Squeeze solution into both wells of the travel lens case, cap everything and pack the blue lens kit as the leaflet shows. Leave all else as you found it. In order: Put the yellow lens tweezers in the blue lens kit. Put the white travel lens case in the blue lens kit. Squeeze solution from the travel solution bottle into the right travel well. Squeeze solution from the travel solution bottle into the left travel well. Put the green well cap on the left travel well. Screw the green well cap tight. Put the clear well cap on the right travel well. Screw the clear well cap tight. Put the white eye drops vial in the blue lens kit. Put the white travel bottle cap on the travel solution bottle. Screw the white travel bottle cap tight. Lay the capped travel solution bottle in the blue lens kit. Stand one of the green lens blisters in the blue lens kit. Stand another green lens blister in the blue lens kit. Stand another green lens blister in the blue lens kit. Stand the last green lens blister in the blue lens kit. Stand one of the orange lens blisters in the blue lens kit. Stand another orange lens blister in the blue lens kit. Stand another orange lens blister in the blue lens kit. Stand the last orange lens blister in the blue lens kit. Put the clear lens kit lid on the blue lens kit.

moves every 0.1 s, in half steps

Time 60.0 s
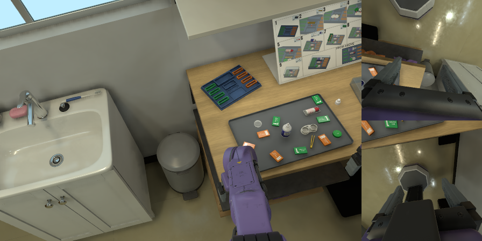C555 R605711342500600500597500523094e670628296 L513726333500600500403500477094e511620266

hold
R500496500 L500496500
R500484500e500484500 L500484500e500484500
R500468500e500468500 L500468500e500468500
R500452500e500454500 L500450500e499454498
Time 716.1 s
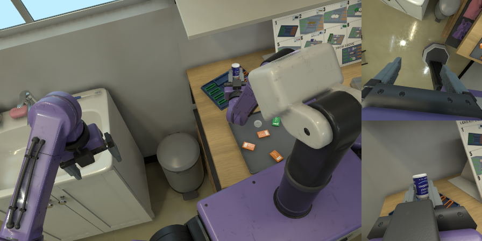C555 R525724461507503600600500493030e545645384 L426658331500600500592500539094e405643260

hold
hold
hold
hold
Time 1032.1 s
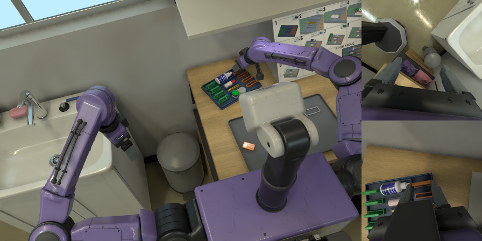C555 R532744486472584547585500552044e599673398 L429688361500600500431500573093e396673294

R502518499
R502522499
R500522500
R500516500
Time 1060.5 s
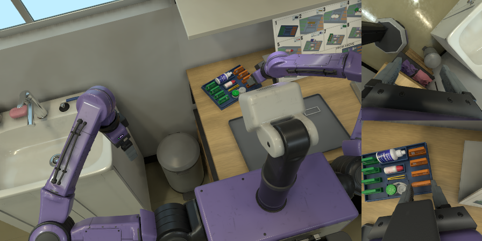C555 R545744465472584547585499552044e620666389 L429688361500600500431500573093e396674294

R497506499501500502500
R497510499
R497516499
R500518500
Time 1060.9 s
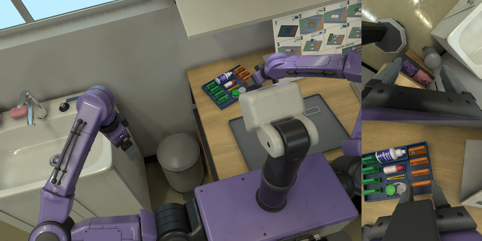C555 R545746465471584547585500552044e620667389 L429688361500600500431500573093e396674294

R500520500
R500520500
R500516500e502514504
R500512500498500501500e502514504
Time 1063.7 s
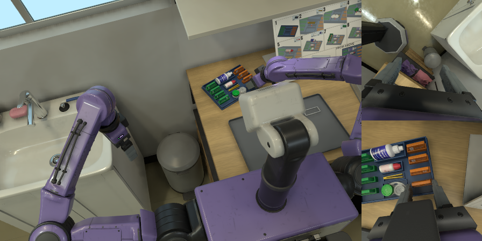C555 R545750465471584546585501552049e619669390 L429688361500600500431500573093e396674294

hold
hold
hold
hold
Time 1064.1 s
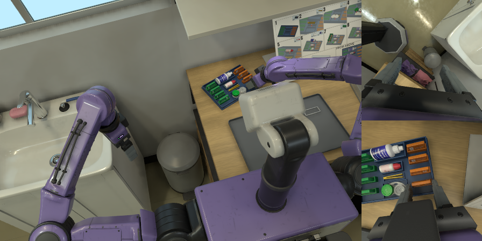C555 R545750465471584546585501552049e619669390 L429688361500600500431500573093e396674294

hold
hold
hold
R500478500
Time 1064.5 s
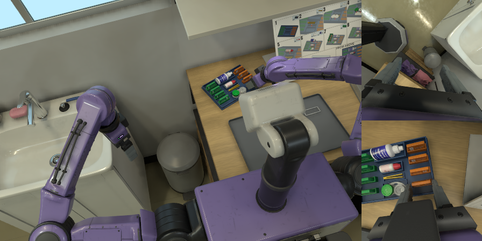C555 R545750465471584546585501552049e619669390 L429688361500600500431500573093e396674294

R505456496
R531434476499494494500
R566430453498484486505
R602444440495476480500e592500432
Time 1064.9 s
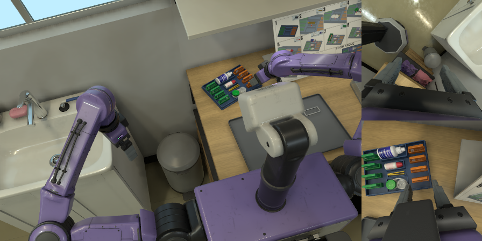C555 R550740461473585545583498555054e625666385 L428688361500600500431500573093e396674294

R625464438493472477500e601522423
R639482447491468476500e597540420
R646490457491466476500
R649494464491466476500
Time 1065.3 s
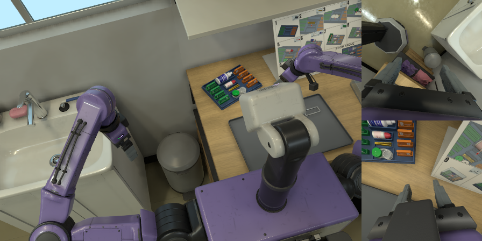C555 R573735451477590537571489570054e643671371 L429688361500600500431500573093e396674294

R650496466491466476500
R651496468489464477500
R651496468487464477500
R652496470487464477500
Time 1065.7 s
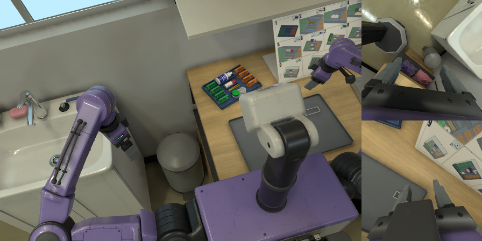C555 R600734445482595528552485584054e653682358 L429688361500600500431500573093e396674294

R654496469487464477505
R654496469488464479500
R654496469486464480500
R653496473484464481500
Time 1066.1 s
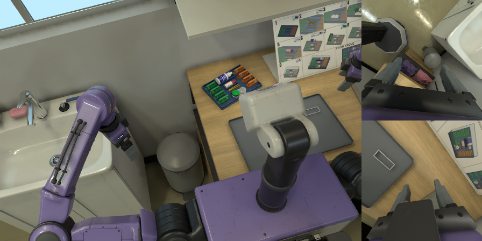C555 R627733440489598518529486595059e656692350 L429688361500600500431500573093e396674294

R654496479485462483500
R654500488485462483500
R653506496484464485500
R643514503484468485500
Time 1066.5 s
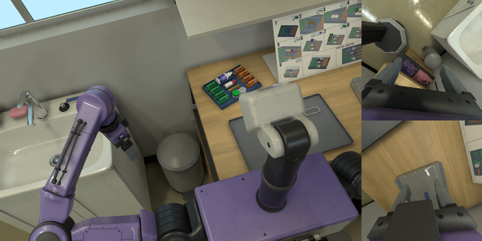C555 R655733437495600507505493600059e656692351 L429688361500600501431499573093e396674294

R624520505488472488500
R585526506491480491500
R548530504
R519522502
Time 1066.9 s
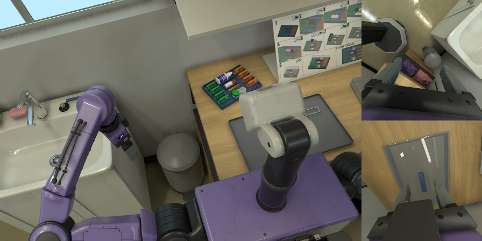C555 R671737438499600500492500600059e654685356 L429688361500600501431499573093e396674294

hold
R502502499
hold
hold
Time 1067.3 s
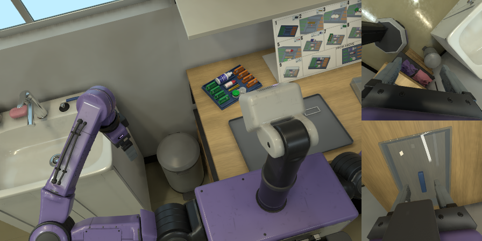C555 R672738438500600500492500600059e654686356 L429688361500600500431499573093e396674294

R501516502
R502532504
R502540504
R501534502
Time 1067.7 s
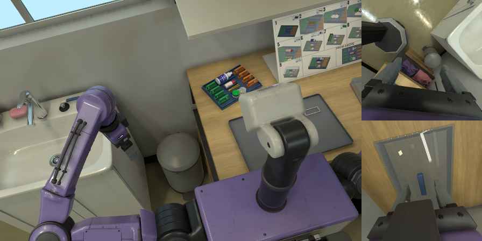C555 R672743439500600500492500600059e654686357 L429688361500600500431499573093e396674294

R500522500
hold
hold
hold
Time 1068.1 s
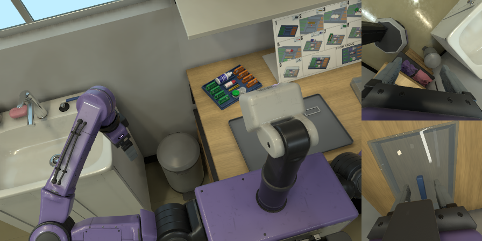C555 R672746439500600500492500600059e654686357 L429688361500600500431499573093e396674294

R500500500502498499460
R500500500500498500460
R500498500500500500462
hold
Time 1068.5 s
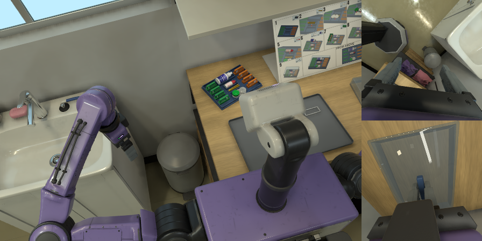C555 R672746439500600500491500600017e654686357 L429688361500600500431499573093e396674294

R500500500
hold
hold
hold
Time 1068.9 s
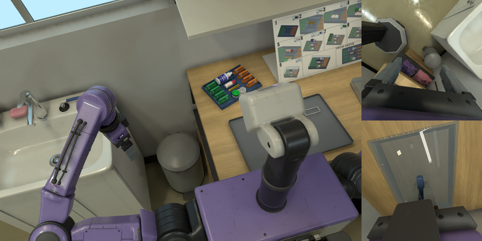C555 R672746439500600500491500600013e654686357 L429688361500600500431499573093e396674294

R498480501
R490460498
R454448487500496500500
R413448475500492500500
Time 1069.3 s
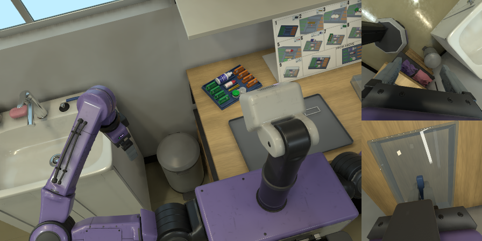C555 R670741438500600500491500600013e654687355 L429688361500600500431500573093e396674294

R382456466500490500500
R368466461500490500500
R364476461498488501500
R362482462498488501500
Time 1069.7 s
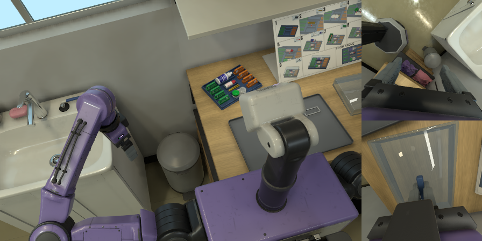C555 R648734432501600501485499599013e656695349 L429688361500600500431500573093e397674294

R360486463499488503500
R359490465499488503500
R357490471499488503500
R356490476498488501500
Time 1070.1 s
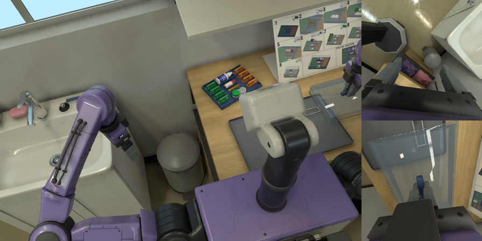C555 R623732426501600501477499597013e656693350 L429688361500600500431499573093e397674294

R355490480498488501500
R354490483498488501500
R354490488499488503500e460420564
R355492489501488502500
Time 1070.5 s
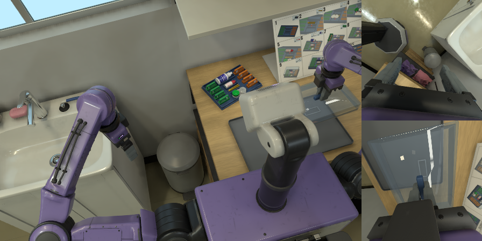C555 R597730423501600500471500596013e651679360 L429688361500600500431499573093e397674294

R353492490501486502500
R353494493501486502500
R353496499499488503500e411436578
R355502507499488503500
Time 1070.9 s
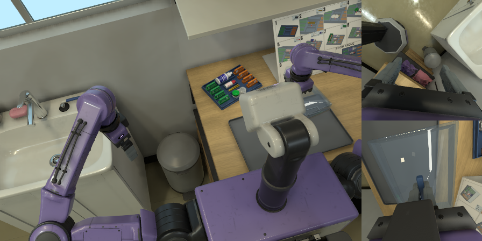C555 R572729423501600500463500593013e638665373 L429688361500600500431499573093e396673294

R358510523499488503500
R364514541501488502500
R372514561501488502500e378496569
R381508579501488502500
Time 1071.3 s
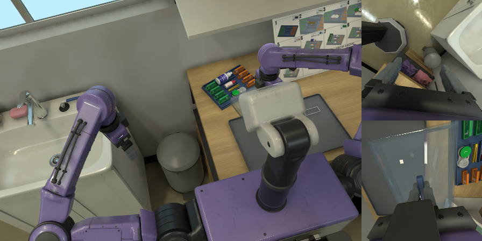C555 R548731429502600500456501590013e617659387 L429688361500600500431499573093e396674294

R394502597502490504500
R408494608502490504500
R422490619502492504500
R433486623503492501500e368554530
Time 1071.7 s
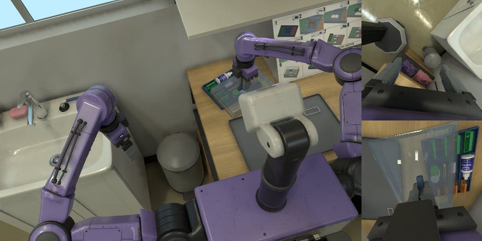C555 R530731448501600499451501587013e594664396 L429688361500600501431499573093e397674294

R446494614503494501500
R455506597503496501500
R472520562
R486526531503498501500
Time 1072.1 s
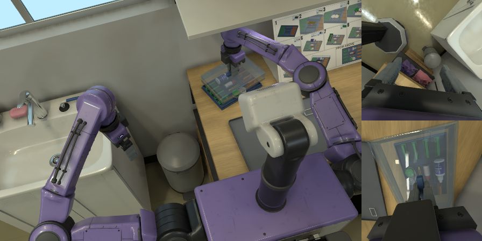C555 R522732466500600499448501585013e571676398 L429688361500600500431499573093e397674294

R496520511
R500510504
hold
hold
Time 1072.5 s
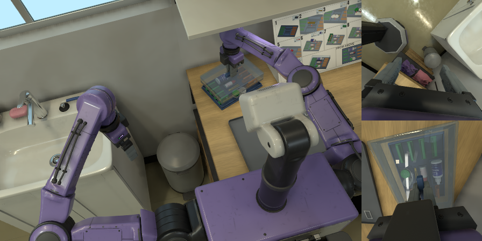C555 R522734467500600500447500585013e569678398 L429688361500600500431499573093e397674294

hold
R499504498
R499508498
R500514500
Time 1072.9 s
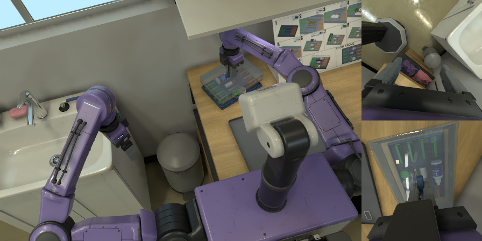C555 R521735467500600500447500585013e569678398 L429688361500600500431500573093e397674294

R500518500
R500520500
R499518498
R499518498
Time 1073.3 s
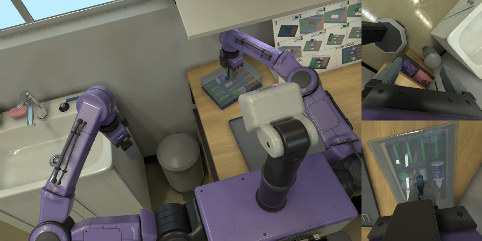C555 R521739467500600500447500585013e569680398 L429688361500600500431500573093e397674294

R502520499
R502520499
R500518500
R500514500
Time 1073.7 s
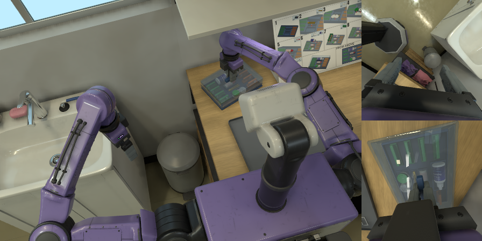C555 R522742467501600501448500585013e569681399 L429688361500600500431499573093e397674294

R499512498
hold
hold
hold
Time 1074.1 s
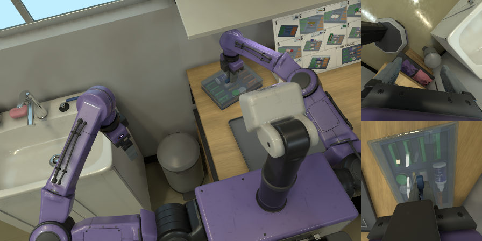C555 R522744467500600500448500585013e569682399 L429688361500600500431499573093e397674294

hold
hold
R499504498
R499506498
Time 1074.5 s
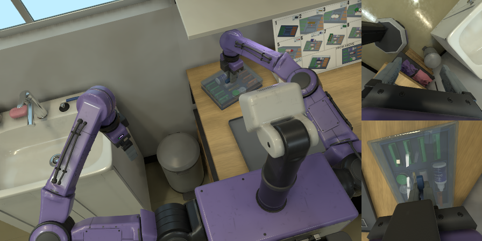C555 R522744467500600500448500585013e569682399 L429688361500600500431500573093e397674294

R499512498
R499518498
R499522498
R499524498
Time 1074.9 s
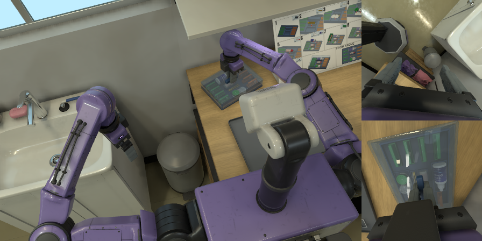C555 R522744467500600500448500585013e569682399 L429688360500600501431499573093e396674294

hold
hold
hold
hold
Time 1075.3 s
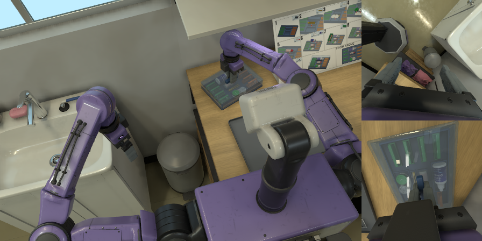C555 R522744467500600500448500585013e569682399 L429688360500600501431499573093e396674294

R497518499
R497512499
R499502498
R499494498
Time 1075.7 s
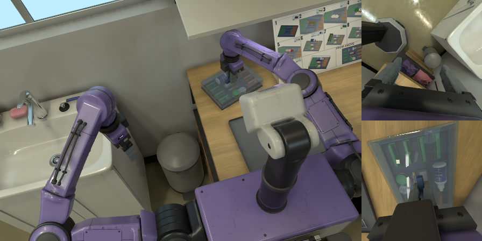C555 R522744467500600500448500585013e569682399 L429688361500600501431499573093e397674294

R499488498
R499482498
R499482498
hold
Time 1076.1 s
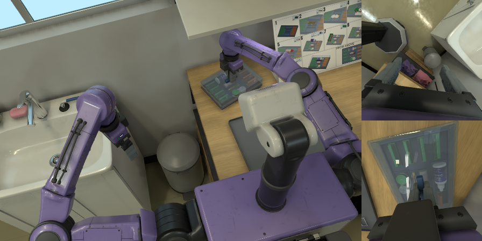C555 R521743467500600500447500585013e569681398 L429688361500600500431500573093e397674294

hold
hold
hold
hold
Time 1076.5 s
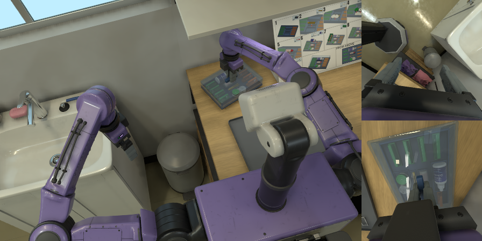C555 R521742467500600500447500585013e569681398 L429688361500600500431500573093e397674294

hold
R499498498
R500502500
R500506500
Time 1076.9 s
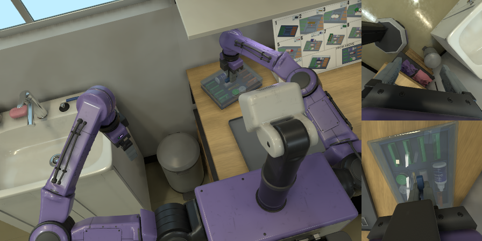C555 R521743467500600500448500585013e569681398 L429688361500600500431500573093e397674294

R502506499
R501502497
R501500497500500500540
R499498498500500500540
